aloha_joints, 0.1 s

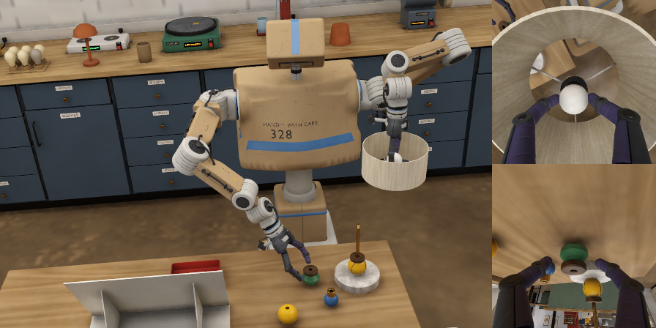R joints 89 19 -124 95 -21 -10 5, 431 -36 55, 23 52 -82, -91 41 0, 68, tips 0 -43 146, 0 42 147. L joints 152 44 -114 135 -74 43 154, 265 275 332, 0 -1 -100, -91 42 0, 40, tips 0 28 146, 0 -29 147. Torso joints 493. Base. Camera 1934 -184 1328, -86 0 -51, 4 100 -7
[2.649, 0.765, -1.991, 2.358, -1.286, 0.756, 2.682, 0.32, 0.000, 0.028, 0.146, 0.000, -0.029, 0.147, 1.560, 0.329, -2.163, 1.661, -0.366, -0.167, 0.090, 0.54, 0.000, -0.043, 0.146, 0.000, 0.042, 0.147, 0.493, 0.000, 0.000, 0.000]

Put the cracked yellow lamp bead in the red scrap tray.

[2.663, 0.762, -1.987, 2.347, -1.296, 0.775, 2.671, 0.20, 0.000, 0.012, 0.141, 0.000, -0.003, 0.138, 1.683, 0.343, -2.149, 1.780, -0.425, -0.166, 0.196, 0.56, 0.000, -0.044, 0.146, 0.000, 0.043, 0.147, 0.488, 0.000, 0.000, 0.000]
